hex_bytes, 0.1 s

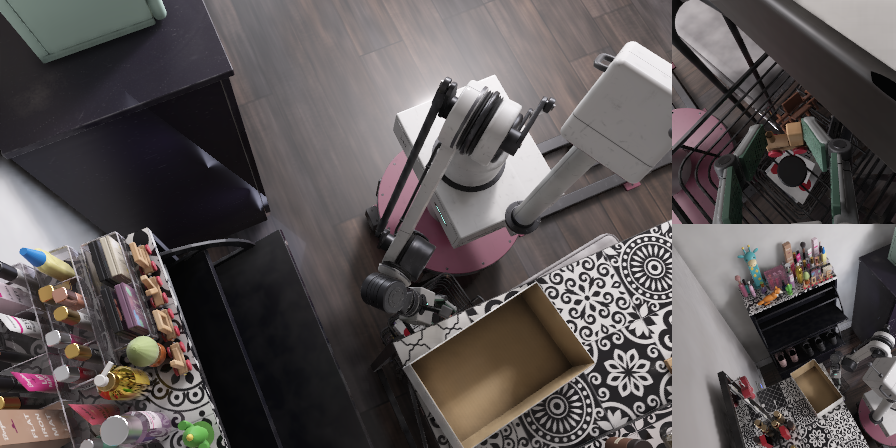R 278 1466 210, 68 72 -12, -18 0 -98, 38. Camera 2118, 0 96 29, 100 0 0

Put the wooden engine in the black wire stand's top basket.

7CC7FE8418057D07FDB66
